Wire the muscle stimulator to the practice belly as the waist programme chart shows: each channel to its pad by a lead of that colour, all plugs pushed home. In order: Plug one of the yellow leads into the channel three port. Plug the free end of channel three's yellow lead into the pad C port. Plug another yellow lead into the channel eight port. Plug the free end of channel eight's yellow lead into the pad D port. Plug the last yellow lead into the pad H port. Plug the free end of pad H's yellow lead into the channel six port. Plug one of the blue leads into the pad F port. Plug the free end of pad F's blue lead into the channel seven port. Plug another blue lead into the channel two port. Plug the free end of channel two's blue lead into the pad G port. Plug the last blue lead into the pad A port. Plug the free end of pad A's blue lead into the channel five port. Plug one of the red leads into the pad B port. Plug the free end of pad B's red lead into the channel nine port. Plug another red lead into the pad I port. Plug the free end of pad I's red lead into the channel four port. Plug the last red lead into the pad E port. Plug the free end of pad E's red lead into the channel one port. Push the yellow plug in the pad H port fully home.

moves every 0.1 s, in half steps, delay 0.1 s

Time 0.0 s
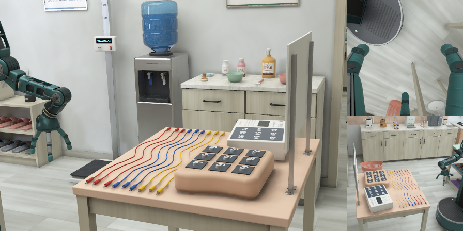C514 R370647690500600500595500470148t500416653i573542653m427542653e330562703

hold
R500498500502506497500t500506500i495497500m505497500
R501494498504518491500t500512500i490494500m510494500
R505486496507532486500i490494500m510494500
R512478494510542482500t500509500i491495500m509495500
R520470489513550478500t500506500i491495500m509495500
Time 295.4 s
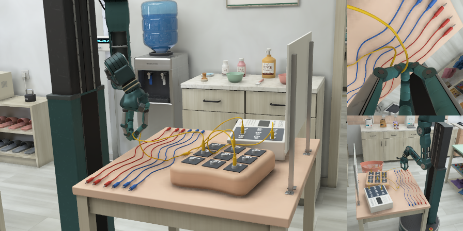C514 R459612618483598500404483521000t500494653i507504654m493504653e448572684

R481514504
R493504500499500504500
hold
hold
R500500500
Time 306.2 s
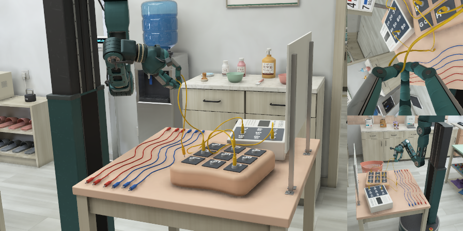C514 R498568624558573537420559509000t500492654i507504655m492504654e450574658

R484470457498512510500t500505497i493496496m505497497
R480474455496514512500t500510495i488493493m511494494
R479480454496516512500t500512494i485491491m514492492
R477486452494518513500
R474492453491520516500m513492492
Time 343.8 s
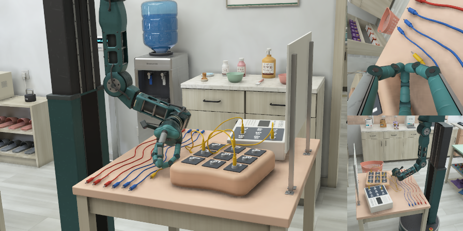C514 R485630597476564427519577561002t500490651i507504650m492505651e446574664

R488500499507500497500t500492501i508505501m492505501
R475500497513500495500
R469500496516500494500
R471504497516500494500i502501501
R481512496512500496500
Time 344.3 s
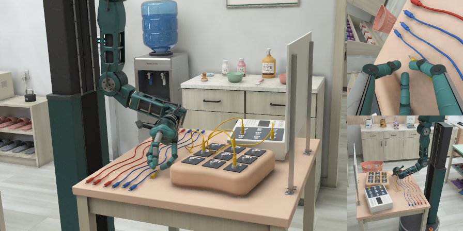C514 R480630597479572433522570568020t500481652i516509652m484509652e439574667

R491522499
R500524500500498500500
R506520499500494500500
R514514497496486502500
R521508495492478502500
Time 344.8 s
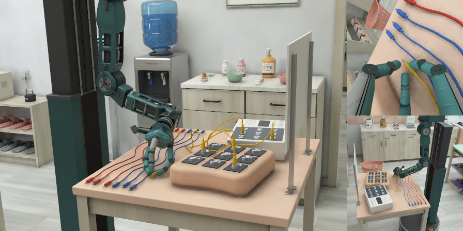C514 R479636597481574436520567571021t500481652i516509653m483510652e439574667

R521506495487476501500
R517506497486480503500
R510510500486490503500
R503514499487500501500
R500512500m499501501
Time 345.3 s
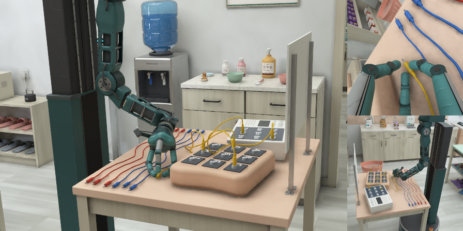C514 R483636596490565425508576565019t500481652i515508652m485509651e440574666

R498512499t500502500i501501501m500500501
Rt500503499i499499500m501500500
R498512499t500506498i494497498m505497498
R498512499t500509496i491495495m508495496
R498512499t500505498i495497498m505497498
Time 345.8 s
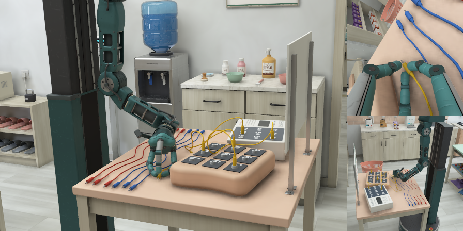C514 R483637596490564424509577563011t500485651i511506650m488507650e441574666

R498512499t500504498i493496496m506496497
R497512498t500499500i496498498m503498499
R497514498t500501499i493496497m506497497
Rt500501499m507496497
Rt500502499
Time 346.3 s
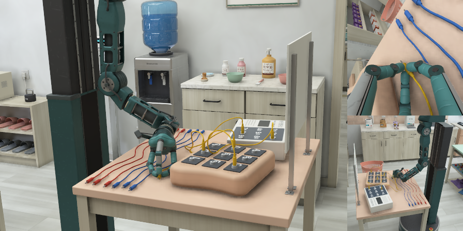C514 R483637596490563423509577563006t500491648i510506650m489506649e441574666

Ri493496497
R497506498t500501500
R497498498
R497488498i493496496
R498476499
R499468502
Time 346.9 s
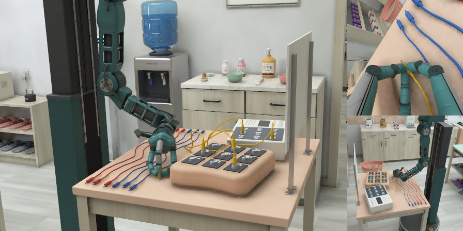C514 R483635596489564424509576564005t500492648i510506650m489506650e439574667

R499466502
R500478500
R498492499
hold
hold
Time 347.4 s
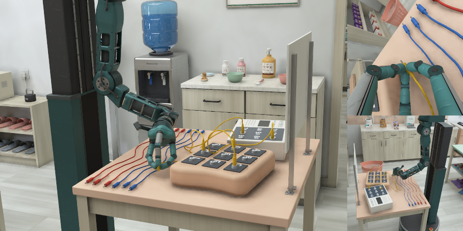C514 R483630596489564424509577564005t500492648i510506650m489506650e436573668

hold
hold
hold
hold
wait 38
R506478516505500506500t500498501i495497497m505497497
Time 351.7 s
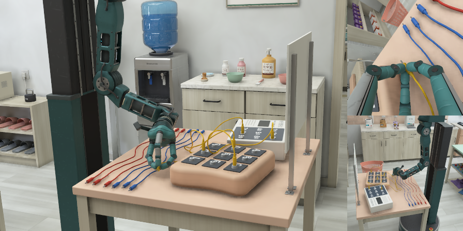C514 R483630596489564424509577564005t500492648i510506650m489506650e436573668

R512454532514500512500t500502499i490494494m510495494
R515442542519500511500t500503499i489494494m511494494
R515440545521502508500t500504498i489493493
R516440547525504503500t500502499
R517442549528504498500
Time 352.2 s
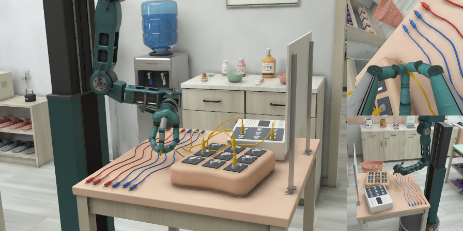C514 R486616607484575436505565576003t500494647i510506650m489506650e433573666

R517444549531502494500
R519444550532502493500
R522446552532498493500
R527450553530492492500
R532454552529488493500
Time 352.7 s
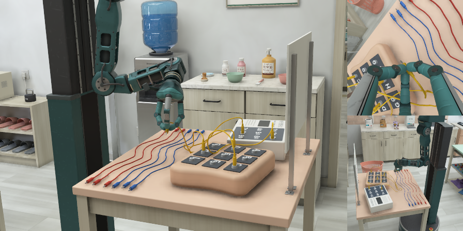C514 R492602621490591459507541591003t500494647i510506650m489506650e435573664

R538456551529484493500
R542460548527480492500
R546464546524478490500
R550468544522478489500
R555470540522480486500
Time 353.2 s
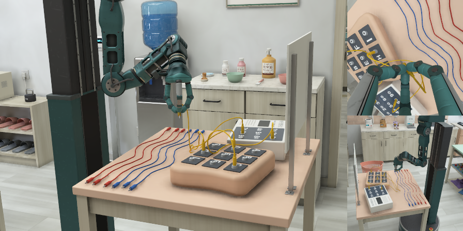C514 R504592635502598481492519598003t500494647i510506650m489506650e445574664

R561474535521482483500
R566478531523484482500
R569484526523488482500
R571488520523490482500
R574492512526494484500
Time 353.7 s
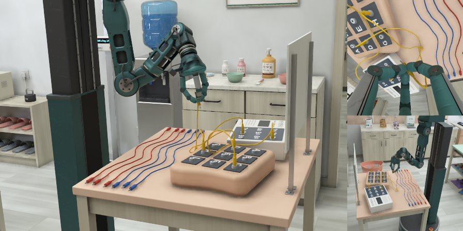C514 R522587643519598502480502598003t500494647i510506650m489506650e458574663

R576496506530498489500
R577502498532500496500
R578508489534502500500
R577512480537504506500
R575516476536506511500
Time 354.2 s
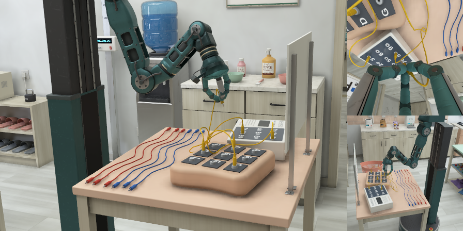C514 R544588642520592534481469593003t500494647i510506650m489506650e476570656

R571518471535508517500
R569522467532506520500
R567528464528504522500
R563534461525504524500
R556540466520504521500
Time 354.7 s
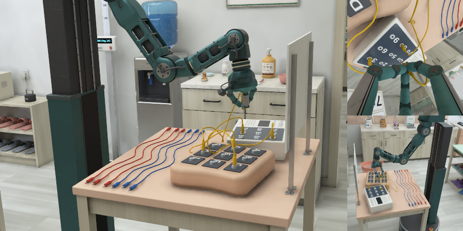C514 R560595635506582556493444583003t500494647i510506650m489506650e498556642

R547544471516502516500
R533550481509500511500
R520552489504500505500
R508554496
R501550498498500499500
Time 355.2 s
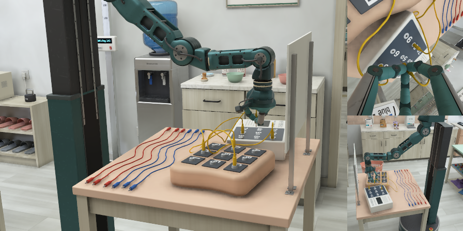C514 R568607631499577564499436577003t500494647i510506650m489506650e509544635

R500532500
R500514500
hold
hold
hold
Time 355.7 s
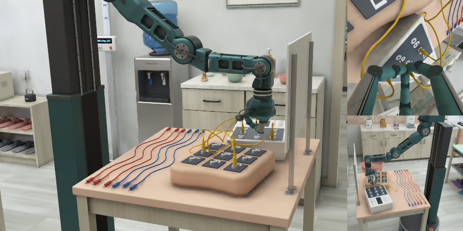C514 R568611631499577563499437577003t500494647i510506650m489506650e509543635

hold
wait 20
R500504500503500499500
R502510501504498498500
R500510500
R501510498
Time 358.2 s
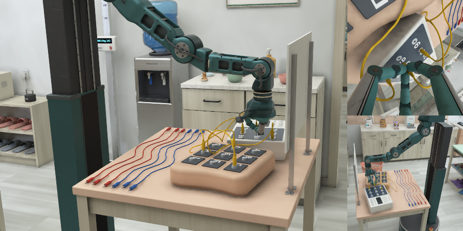C514 R568613631499576565497435576003t500494647i510506650m489506650e510542635

R500510500
R500508500
R500506500
R501504498
hold
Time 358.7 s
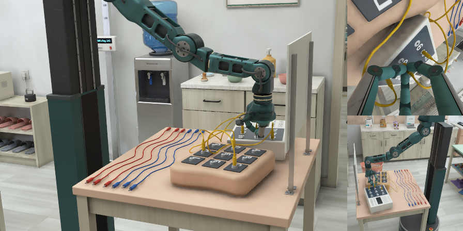C514 R568615631499576565497435576003t500494647i510506650m489506650e511541634

R500502500
hold
hold
Rm511494494
Rt500501499i488493493m512493493
R500504500t500502499i487492492m513493492
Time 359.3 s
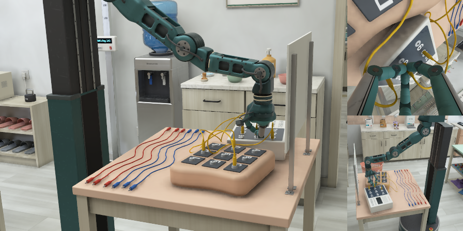C514 R568615631499576565497435576003t500494647i510506650m489506650e511541634

R500506500
R499510502t500502499
R501512503
R501510503
Rt500497501i492495495m507496496
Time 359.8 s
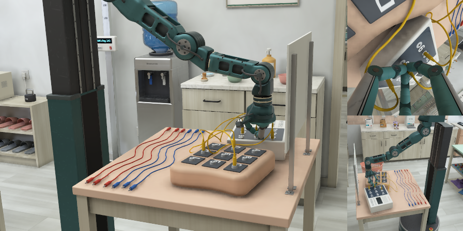C514 R568617631500576565497435576002t500495647i510506650m490506649e512540634

Rt500491504i500500501m499500500
Ri499500500
Rt500499500i493496496m507496496
Rt500510496i486492491m514492492
Rt500509496i488493492m512493493
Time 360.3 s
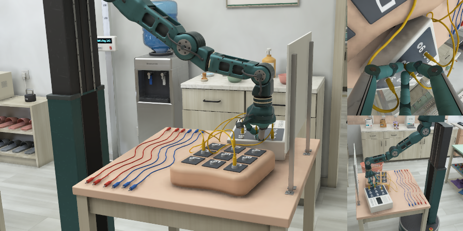C514 R568617631499576565497435576005t500491648i509505650m489506649e512540634

Rt500500501i495497497m506497498
R499496504t500487505i506503502m495503502
R500488510502502501500t500484505i509505503m492505503
R501482516i510506503m491505503
R501480520i508505502m492504502
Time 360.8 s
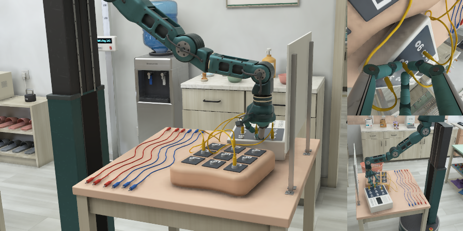C514 R568615633500576565498435576022t500480652i516509652m484510652e510542635

R500484514502500501500t500504501i497498501m502499501
R498492506t500505500i496497500
Rt500501500
Rt500499499i494497500m505497500
Ri495497500m505497500
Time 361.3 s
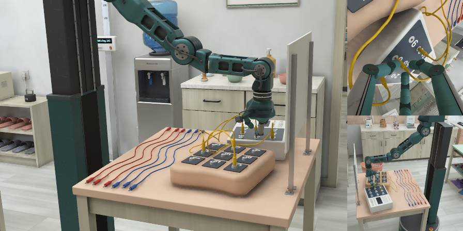C514 R568613634499575566499434575019t500479653i514508653m485508653e509544636

Ri495497500m505497500
Ri494497499m505497499
Ri494497499m505497499
Ri497498500m505497500
Ri500500499
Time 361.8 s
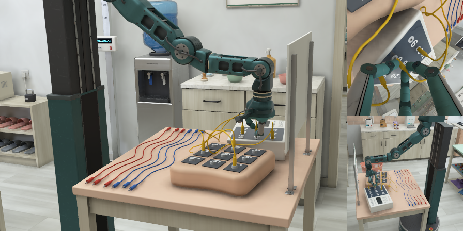C514 R568613634499575566499434575011t500478653i508505653m492505653e509544636

Rt500505498i494497496m504498497
Rt500511495i486492491m511494492
Rt500513495i484491491m512493491
Rt500512495i486492491
Rt500513495i485491490m513492491
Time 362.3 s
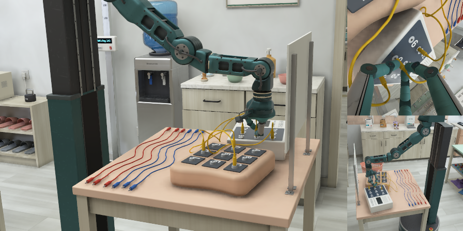C514 R568613634499575566499434575007t500479652i506504652m494504651e509544636

Rt500514494i483490489m515491490
Rt500515493i482489487m516491488
hold
hold
R499500504
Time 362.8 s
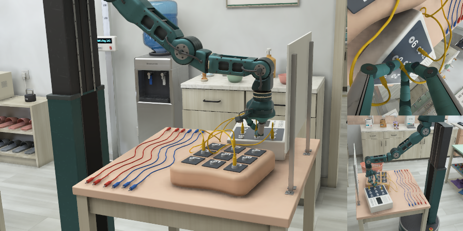C514 R568613634499576565499435576005t500480652i506503652m495503651e509544636

R499504504
R501510506
R500514507
R500520507
R499524509
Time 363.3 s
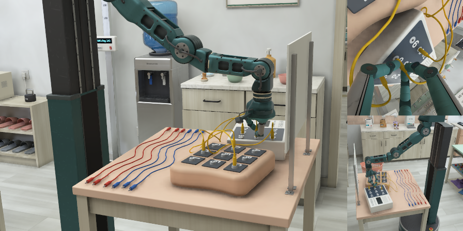C514 R568614634500576565498435576005t500480652i506503652m494503651e510542636

R499526509
R499524509
R500522507
R499520504
R499514504
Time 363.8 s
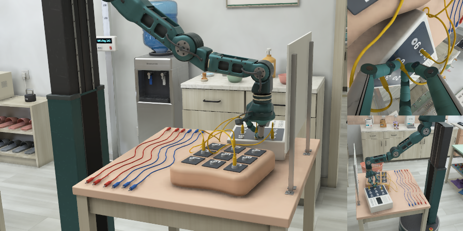C514 R568615634500576565498435576006t500481651i506504652m494503651e511541636

R499506504
hold
R499506504
hold
hold
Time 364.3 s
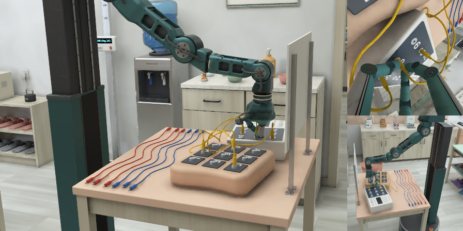C514 R568615634499576565499435576006t500480651i506504652m494503651e510542636

Rt500513495i484491490m514492491
Rt500509497i494497495m504497496
Rt500503500i506503500m493504501
Rt500501501i510506501m490506502
Ri510506501m489506502
Rt500501501i508505501
R498492499i503502500m497502500
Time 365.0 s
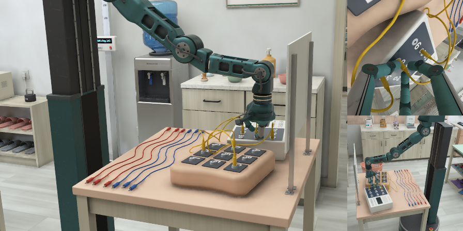C514 R568615634499576565499435576019t500481652i515509652m485509652e510542636

R497472486
R499454470499504502500i499499500m501499500
R498442454498508503500
R487444438489516512500
R474454419476524525500t500499499
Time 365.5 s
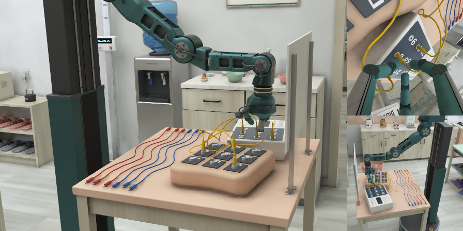C514 R568605627501577564503436577021t500482653i517510652m484509652e509541632

R457466407463526535500
R444474402456522542500
R434474403453518543500
R427470405453514540500
R420466408453514536500
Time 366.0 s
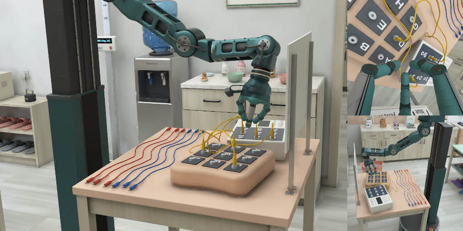C514 R554597601484592535536473589021t500481652i516509652m484509652e512536629

R416466410458514529500
R410472416462518523500
R404482421467520516500
R394494429473524508500
R388504437474524502500
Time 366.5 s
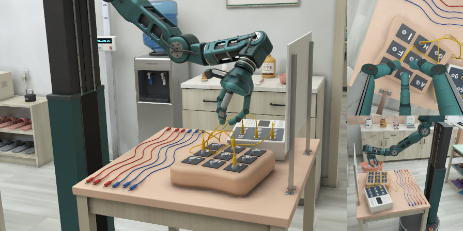C514 R530590578468595507553512584021t500481652i516509652m484509652e502545626

R384514446475524495500
R382524457475524490500
R378536472475524490500
R380544490471522492500
R389554513468516500500
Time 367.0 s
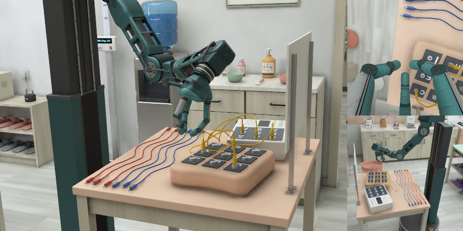C514 R499596566475596492571524566021t500481652i516509652m484509652e480562631

R401562538466508510500
R416568558468492522500
R431572571473470532500
R444574571480456532500
R450576558491450520500
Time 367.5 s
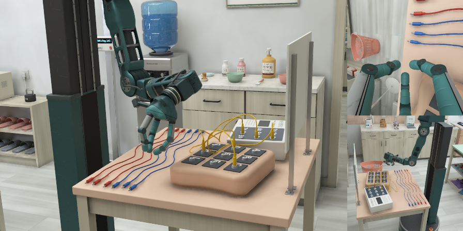C514 R476613578464586463559552562021t500481652i516509652m484509652e456574657

R460566536495452507500
R476548517495462497500
R491526506496476495500
R499510502497488498500
R500502500
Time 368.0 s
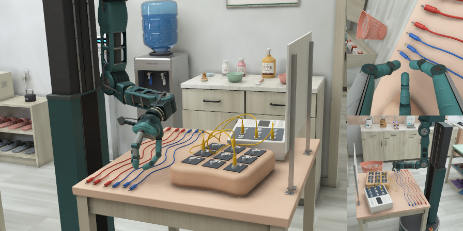C514 R469625584476582448535557574021t500481652i516509652m484509652e442574671

R500502500500500500500
hold
R494506488
R482518466
R477530452500502500500
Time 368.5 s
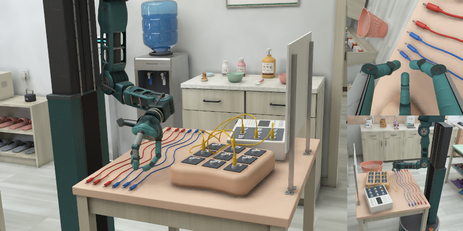C514 R468627582476582448534557574021t500481652i516509652m484509652e443574670

R478540455
R486540468500500500500
R496530485500496500500
R506518495496492502500
R515508496489484505500
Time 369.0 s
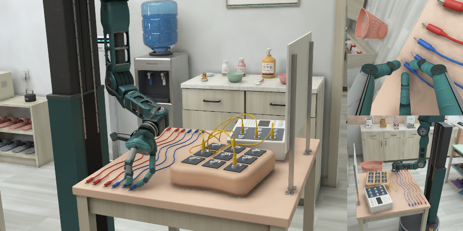C514 R464635574476582448534557575021t500481652i516509652m484509652e447574666

R518506495481480506500
R517508497475478507500
R513512499473486508500
R505516503475496507500i502501501
R499512504482502505500
